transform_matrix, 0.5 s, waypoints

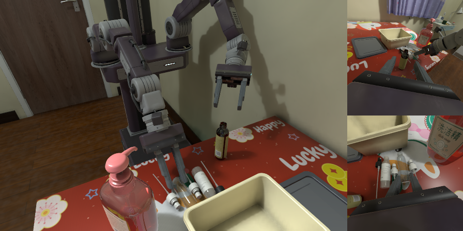R 733 -145 694, 60 2 -80, 4 -100 0, 30. L 630 83 813, 66 -62 -42, -69 -73 0, 59. Camera 1075 -279 1147, -77 31 -55, 41 91 -6
right matrix: 0.800 0.039 0.598 0.733 0.031 -0.999 0.024 -0.145 0.599 -0.001 -0.801 0.694; gripper: 0.030
left matrix: 0.308 -0.685 0.660 0.630 -0.290 -0.728 -0.621 0.083 0.906 0.000 -0.423 0.813; gripper: 0.059

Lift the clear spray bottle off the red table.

right matrix: 0.783 0.118 0.611 0.720 0.071 -0.992 0.100 -0.141 0.618 -0.035 -0.785 0.729; gripper: 0.025
left matrix: 0.346 -0.681 0.645 0.630 -0.258 -0.730 -0.632 0.080 0.902 0.052 -0.428 0.821; gripper: 0.054
